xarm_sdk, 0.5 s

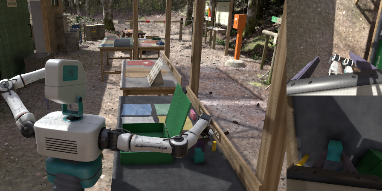R 384 -641 49, 24 10 -97, -39 92 0, 53. L 380 270 258, 0 0 -100, 50 -87 0, 128. Base. Camera -1057 -645 903, 92 22 -33, 24 -97 1
right.set_servo_cartesian([384.1, -641.4, 49.1, 179.9, 14.9, -156.9])
right.set_gripper_position(354)
left.set_servo_cartesian([379.6, 270.4, 258.4, -179.9, -0.2, 29.8])
left.set_gripper_position(850)
base.move(0.0, 0.0, 0.0)

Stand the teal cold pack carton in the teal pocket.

right.set_servo_cartesian([357.5, -643.2, 84.9, 179.8, 14.9, -157.9])
right.set_gripper_position(337)
